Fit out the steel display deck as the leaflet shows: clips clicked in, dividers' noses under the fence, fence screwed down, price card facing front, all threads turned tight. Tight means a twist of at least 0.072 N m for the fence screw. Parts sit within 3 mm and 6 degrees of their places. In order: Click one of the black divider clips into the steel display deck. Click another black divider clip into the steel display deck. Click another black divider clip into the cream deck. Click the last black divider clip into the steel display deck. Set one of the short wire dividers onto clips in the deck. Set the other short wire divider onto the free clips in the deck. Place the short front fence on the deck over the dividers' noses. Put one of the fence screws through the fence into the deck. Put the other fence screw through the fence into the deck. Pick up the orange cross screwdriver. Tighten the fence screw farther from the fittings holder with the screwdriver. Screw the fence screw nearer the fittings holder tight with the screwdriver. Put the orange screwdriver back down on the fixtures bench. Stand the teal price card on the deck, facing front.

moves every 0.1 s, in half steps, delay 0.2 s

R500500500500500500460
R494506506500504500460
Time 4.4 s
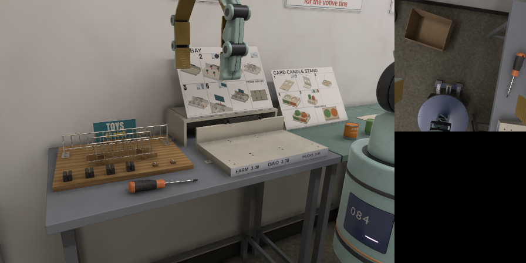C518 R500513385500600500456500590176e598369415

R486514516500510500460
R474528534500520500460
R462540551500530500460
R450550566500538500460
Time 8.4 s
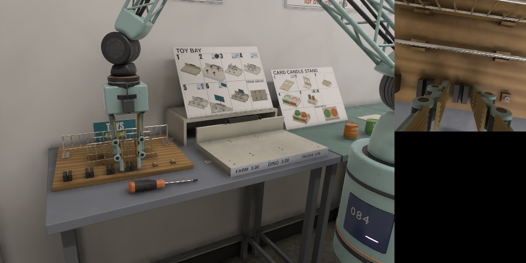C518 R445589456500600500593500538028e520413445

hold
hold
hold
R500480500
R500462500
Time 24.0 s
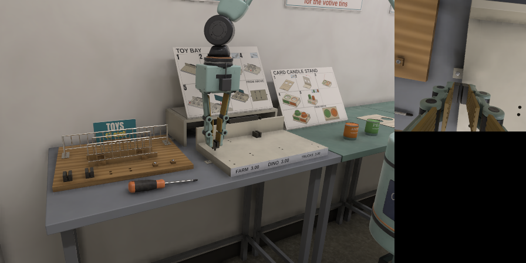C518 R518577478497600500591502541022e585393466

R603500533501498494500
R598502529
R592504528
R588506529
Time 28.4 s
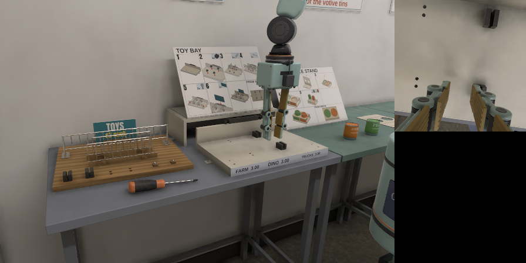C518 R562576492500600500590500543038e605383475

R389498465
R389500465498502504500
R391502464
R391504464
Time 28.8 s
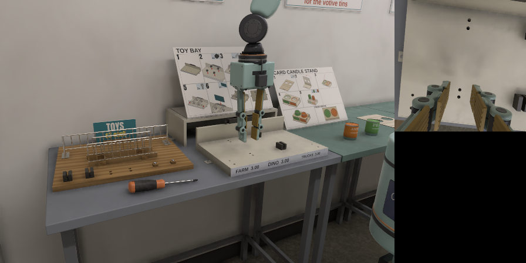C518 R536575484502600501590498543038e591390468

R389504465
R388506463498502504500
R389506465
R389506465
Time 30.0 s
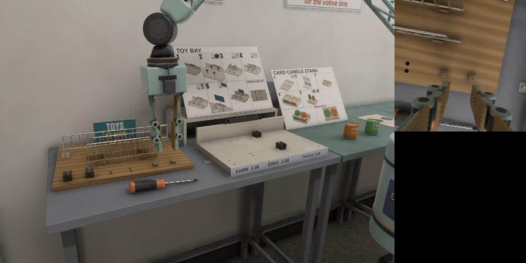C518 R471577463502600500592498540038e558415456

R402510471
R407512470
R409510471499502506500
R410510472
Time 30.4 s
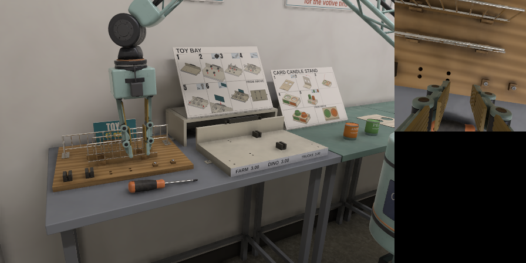C518 R448579455502600500592498539038e544431451

R410510472
R412512471
R419512474501502504500
R437510484
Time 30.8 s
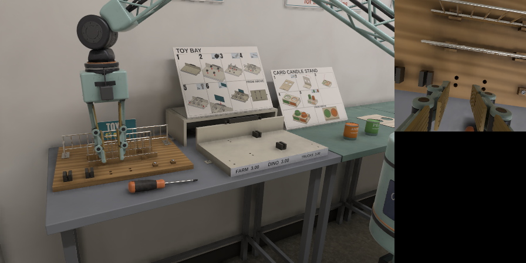C518 R432580450502600500592498538038e536443448

R457506490
R481502496
hold
R500502500
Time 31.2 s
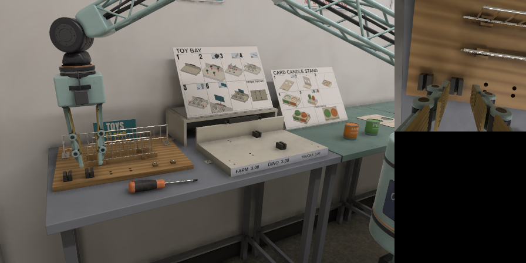C518 R418581445501600500593499538038e528457446

hold
hold
hold
R498522501
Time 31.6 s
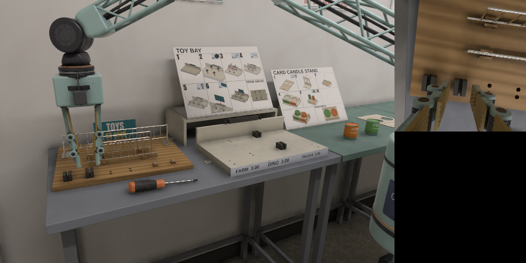C518 R418582445500600500593500538038e529456446

R497542502
R498546501
R500528500
R500510500
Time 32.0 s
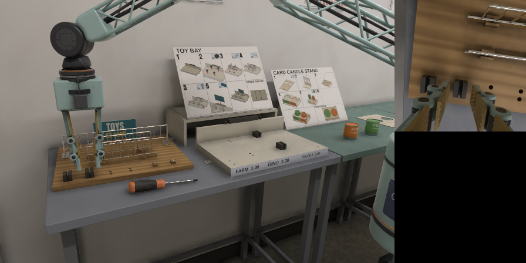C518 R417587445500600500593500538038e527460446

hold
hold
R500498500500500500462
R500500500
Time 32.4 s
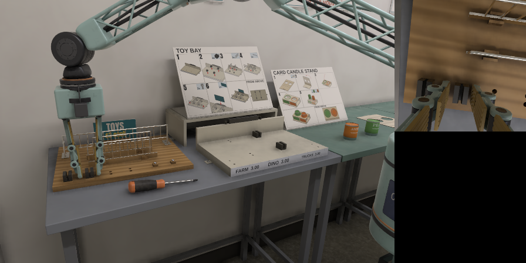C518 R417590445500600500593500538038e527460446

hold
hold
hold
hold
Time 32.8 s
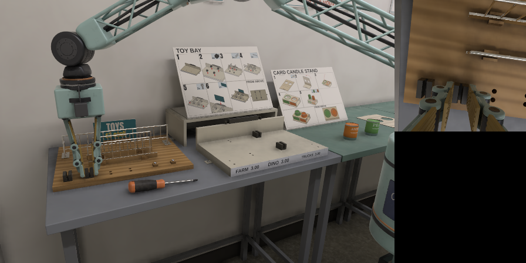C518 R417589445500600500593500538023e527460446

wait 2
R500488500
R503476501
R514458507
R528450518
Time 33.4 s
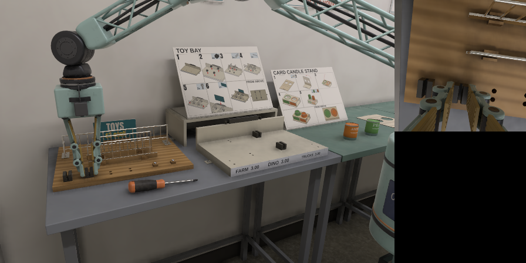C518 R417587445500600500593500538022e527459446

R553452534
R577464548499498498500
R592476557
R597478561
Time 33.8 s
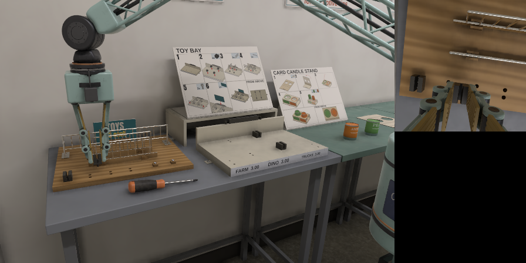C518 R428579452499600500592501538022e536443449

R597482561
R597486561501498494500
R599492560
R600498562501498494500
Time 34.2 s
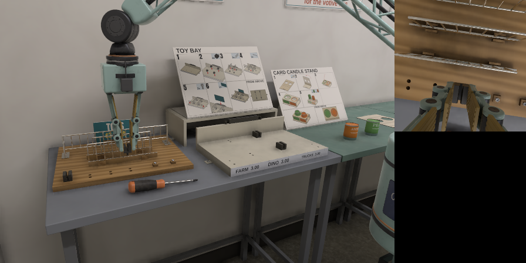C518 R445575462498600499592502539022e545429455

R598500563
R598500563
R598500563501498494500
R598500563
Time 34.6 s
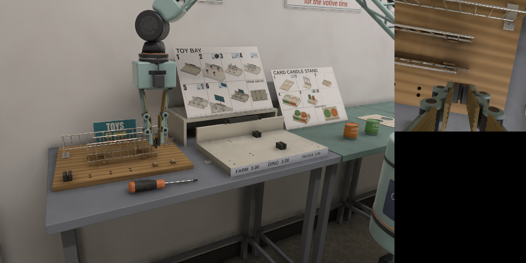C518 R466575475498600499592502540022e557417462

R598500563502498496500
R598500563501498497500
R597500561
R594504560
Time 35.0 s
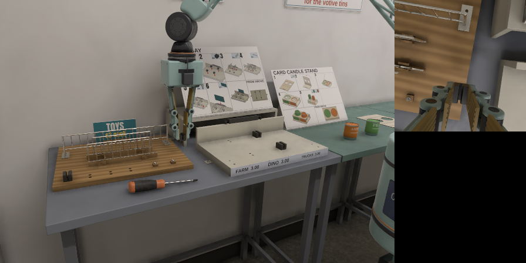C518 R487575488498600499591502541022e568407470

R588508555501498494500
R583510554
R581514552
R579514551502498496500
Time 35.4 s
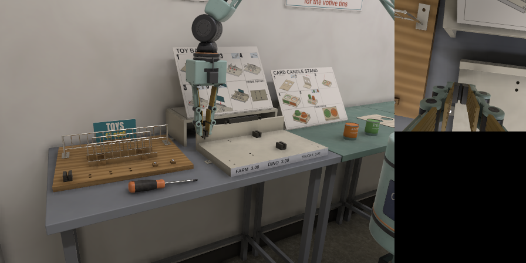C518 R506576500498600499591502542022e578400477

R577514548
R569512544
R552510536
R534506523
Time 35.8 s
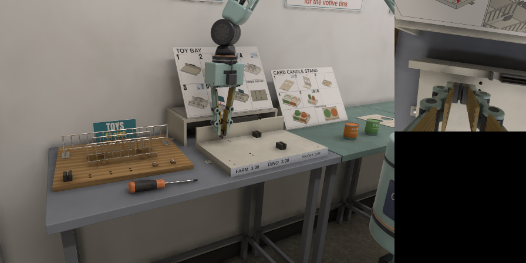C518 R524579511499600499590502543022e586397486

R517504511
hold
hold
hold
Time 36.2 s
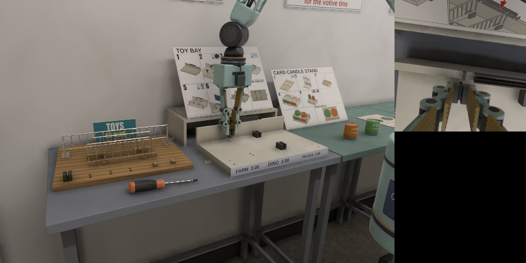C518 R529580514500600500590500543022e588396487

R498512501
R498522501
R498526501
R500522500
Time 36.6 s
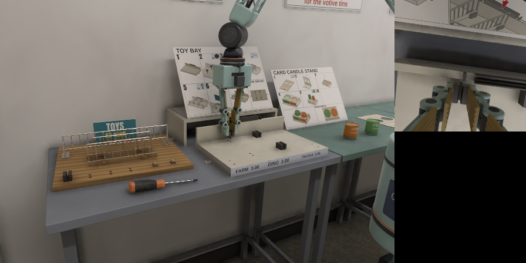C518 R528582515500600500590500543022e586398488

R500522500
R500530500
R498532501
R498530501
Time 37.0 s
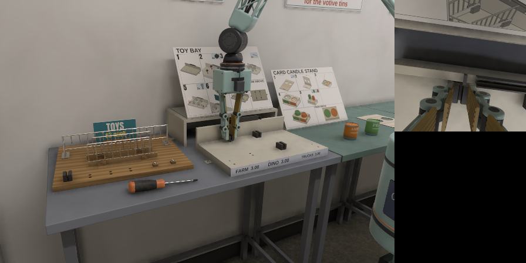C518 R529586514500600499590500543023e583400489

R498532501
R498530501
R498514501
R498500501
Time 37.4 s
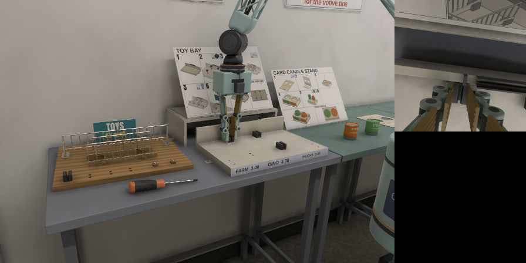C518 R529586514500600500590500543022e583400489

R498496501
hold
hold
R498496501500498500515
hold
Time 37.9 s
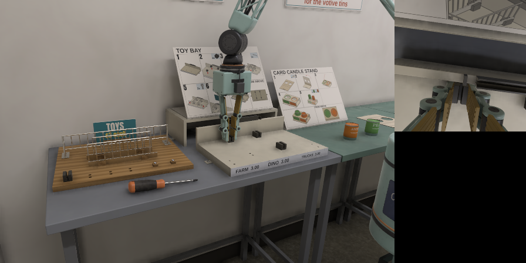C518 R529586514500600500590500543022e583400489

hold
hold
R500498500500500500500
hold
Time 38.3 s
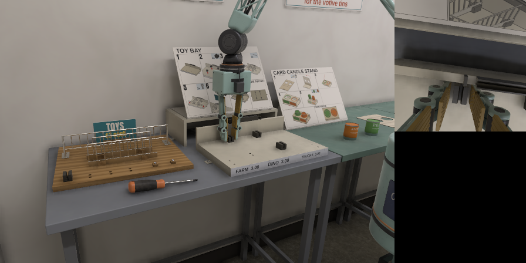C518 R529585514500600500590500544038e583400489

hold
hold
R500490500
R498476497
R488462489
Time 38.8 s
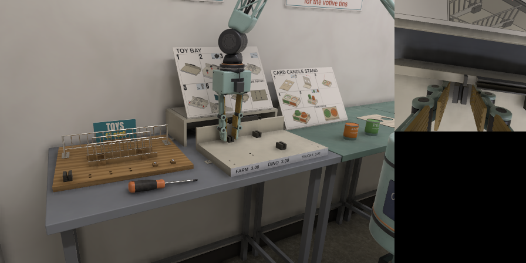C518 R529585514500600500590500544038e584399489

R476460478
R454470458
R436482442500502500500
R421492430
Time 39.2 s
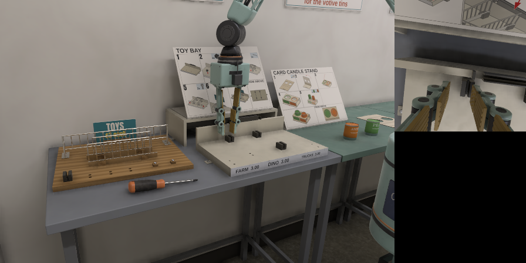C518 R525578511500600500590500544038e587396486

R419496426
R417498427498500501500
R415500429
R413500432497502502500
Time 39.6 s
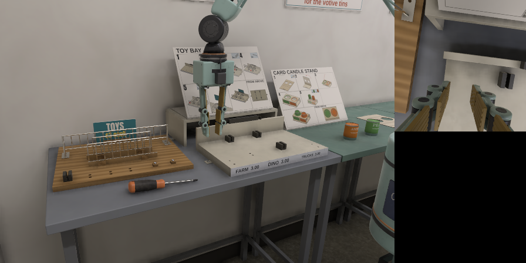C518 R507576495501600501590499543038e578400474

R409502437
R405504442
R405506442
R405506445498502504500
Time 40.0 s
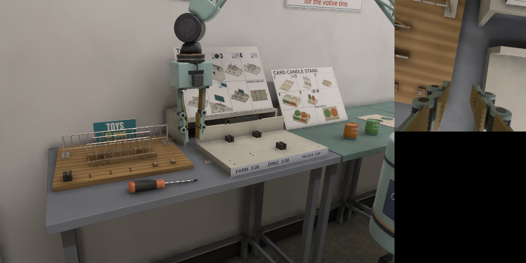C518 R488576482502600500591498542038e568406466

R405506442
R404504443
R404506443
R404506443501502504500
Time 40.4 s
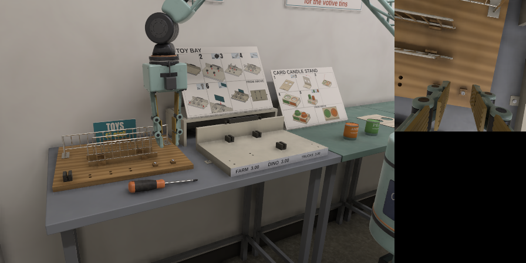C518 R471576471502600500591498541038e560413461

R404506443
R404506443
R406506447498500504500
R406508451498502504500
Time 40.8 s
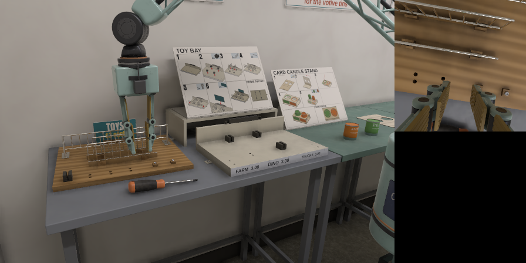C518 R451577459502600501592498540038e549425454

R409510459
R411512465
R413512468
R413512473499502506500
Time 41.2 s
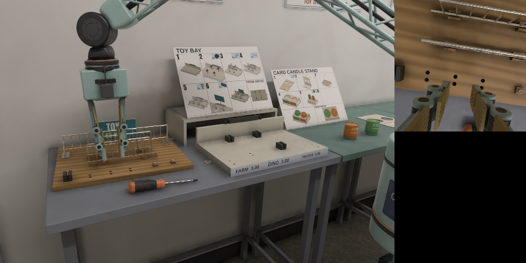C518 R430578448502600500592498539038e535444447

R414512475
R416512473
R422512475
R439510480
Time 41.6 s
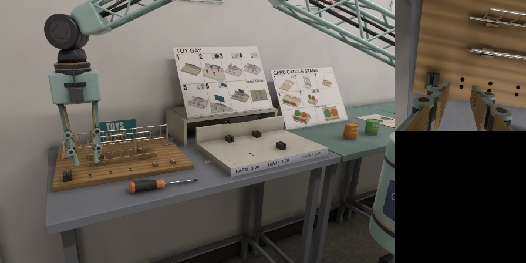C518 R415580443502600500592498538038e528458445

R459508488
R479504497
hold
R498500504499502503500
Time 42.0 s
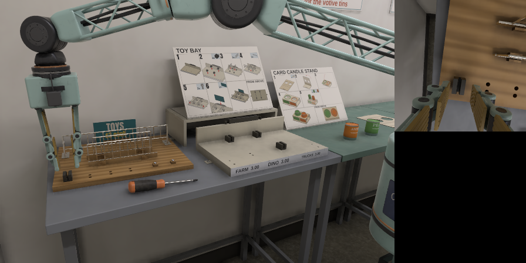C518 R404581439501600500592499538038e520478442

hold
hold
R500522500
R499542503
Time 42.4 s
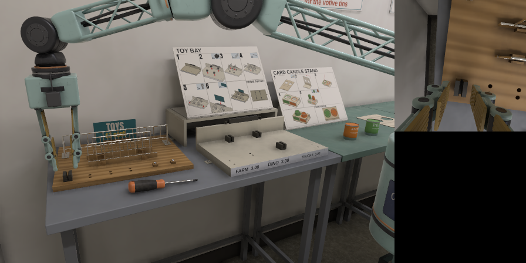C518 R403581439500600500593500537038e520478443

R498548501
R500530500
R500512500
hold
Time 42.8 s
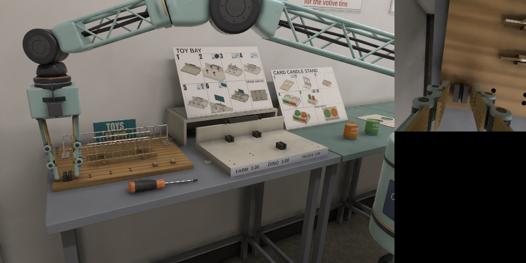C518 R403589440500600500593500537038e519481443

hold
R500500500500500500462
hold
hold
hold
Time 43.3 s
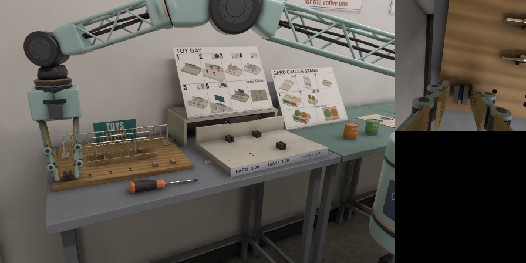C518 R403589440500600500593500537038e519481443

hold
hold
hold
hold
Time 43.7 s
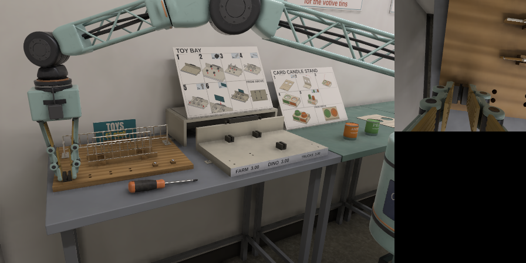C518 R403590440500600500593500537023e519481443

R500488500
R503476501
R514460503
R529456508
R553460516
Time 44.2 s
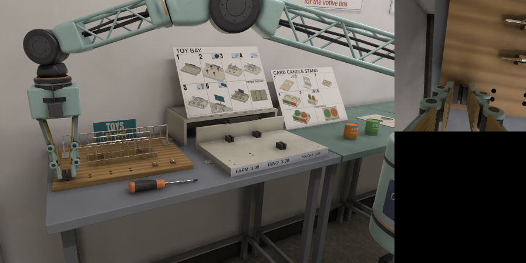C518 R403587440500600500593500537022e519480443

R572474522
R590486528499498498500
R600488528
R605488530
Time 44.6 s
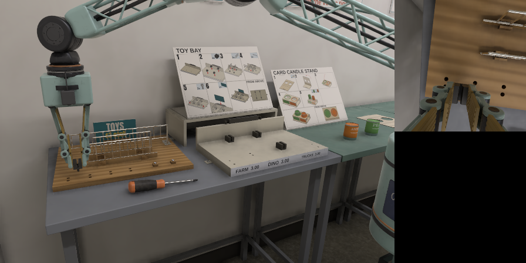C518 R415580443498600500593501538022e530454445

R606490531
R607494533501498494500
R607496533
R606496531
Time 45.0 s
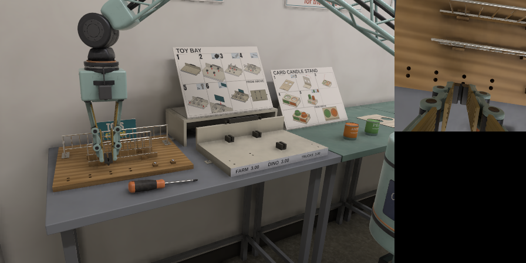C518 R434578449497600499592503538022e540437448

R606498531500498493500
R606500531
R604500532
R604498532501498494500
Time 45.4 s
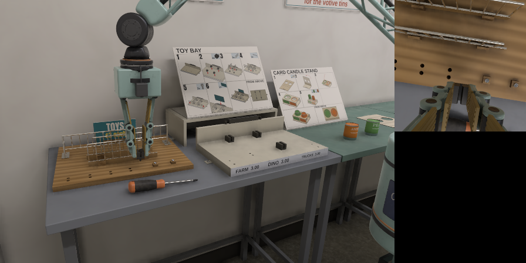C518 R460578456498600499592502540022e555418453

R604498532
R604498532
R604500532499498496500
R604500532
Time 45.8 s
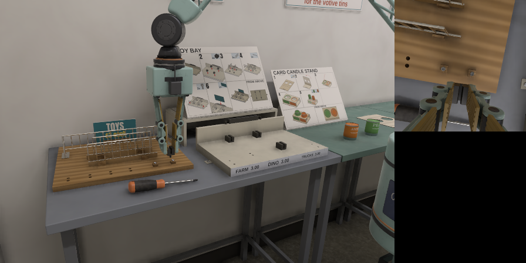C518 R482578463498600500591502541022e566406457

R604500532
R601500530501498494500
R598502529
R592504528
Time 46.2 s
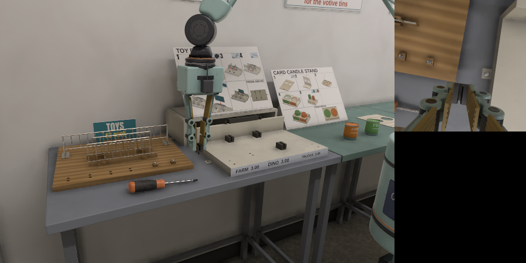C518 R504578470498600499591502541022e577398461

R587506527
R584506527501498497500
R583506525
R583506525502498496500
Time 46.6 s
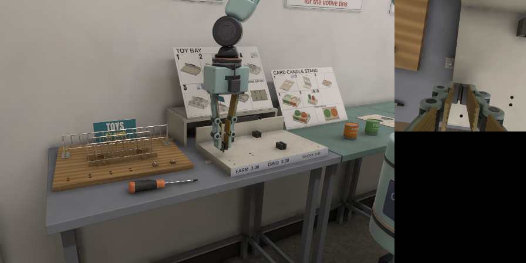C518 R521578475498600499591502542022e584394464

R580506524
R564504521
R543502515
R523502506
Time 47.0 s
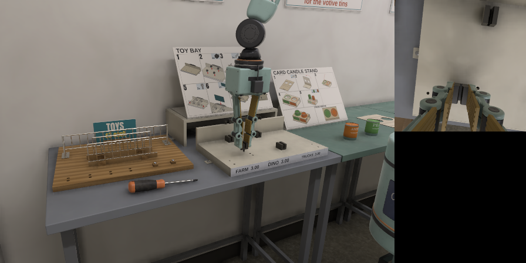C518 R538580480498600500590502543022e591389467

hold
hold
hold
hold
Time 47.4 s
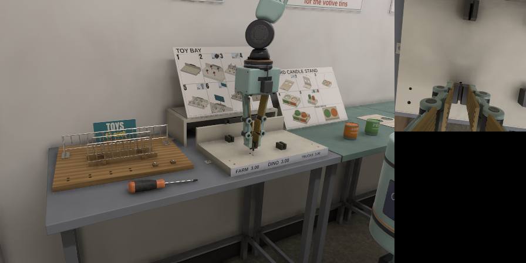C518 R545580482499600500590500543022e593388469

R498512501
R498524501
R500528500
R500522500
